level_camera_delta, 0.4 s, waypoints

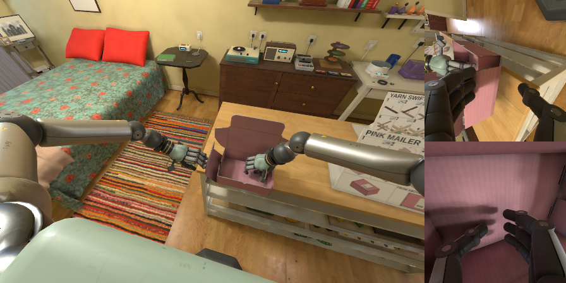R 200 685 405, -30 93 23, -91 -35 23, 25, tips 0 -21 144, 23 21 147, 0 21 146, -23 22 146. L -62 622 394, 78 61 -14, -60 79 11, 69, tips 0 47 145, 23 -39 146, 0 -39 147, -23 -41 146. Base. Head 15 49. Camera 1532, 0 76 65, 100 0 0

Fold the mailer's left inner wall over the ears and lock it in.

R504512495498500500526t500474504i500500500m500501500r500502500 L568487503501506505492t500493500i500501500m500502500r500503500 B500500500 E499498
